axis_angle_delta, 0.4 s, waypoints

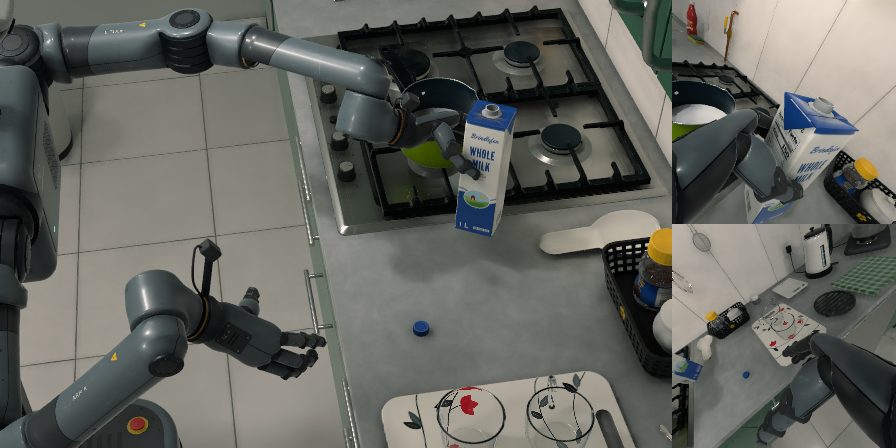R 470 -377 210, 43 68 -60, 64 -69 -33, 96, tips 17 -13 122, 29 106 124, 6 107 125, -18 107 121. L 838 -57 183, 67 -55 -50, -58 -81 11, 62, tips 16 -7 124, 27 -85 124, 6 -85 124, -16 -84 121. Camera 426 -1386 1379, 9 71 -70, 99 -15 -3

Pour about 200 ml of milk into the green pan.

right position: -0.1 0.0 0.0; rotation: -0.56 -0.52 -0.65 0.1
left position: -4.3 6.3 3.3; rotation: -0.82 0.56 0.13 16.6; gripper: 4.8; thumb: 0.4 -2.8 -0.3; index: -0.1 1.6 -0.2; middle: 0.0 0.8 -0.1; ring: 0.0 0.4 0.0
